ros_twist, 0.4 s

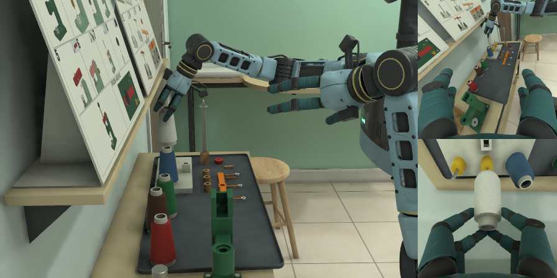R 636 -332 217, 53 1 -85, -1 100 0, 37, tips 19 -26 130, 19 27 131, -19 7 125, -19 -6 125. L 333 229 383, 48 -77 -42, -87 -39 -29, 112, tips 19 66 131, 19 -66 131, -19 -66 131, -19 66 131. Base. Camera 519 1091 621, -1 -94 -33, -100 2 -2

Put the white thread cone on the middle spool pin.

right_twist: {linear: {x: -0.003, y: -0.001, z: -0.094}, angular: {x: 0.00, y: 0.00, z: 0.00}}
right_gripper: {position: 0.023}
right_thumb: {thumb_x: 0.000, thumb_y: 0.000, thumb_z: 0.000}
right_index: {index_x: 0.000, index_y: 0.000, index_z: 0.000}
right_middle: {middle_x: 0.000, middle_y: 0.000, middle_z: 0.000}
right_ring: {ring_x: 0.000, ring_y: 0.000, ring_z: 0.000}
left_twist: {linear: {x: 0.000, y: 0.000, z: 0.000}, angular: {x: 0.00, y: 0.00, z: 0.00}}
left_gripper: {position: 0.112}
left_thumb: {thumb_x: 0.000, thumb_y: 0.000, thumb_z: 0.000}
left_index: {index_x: 0.000, index_y: 0.000, index_z: 0.000}
left_middle: {middle_x: 0.000, middle_y: 0.000, middle_z: 0.000}
left_ring: {ring_x: 0.000, ring_y: 0.000, ring_z: 0.000}
cmd_vel: {linear: {x: 0.000, y: 0.000}, angular: {z: 0.000}}
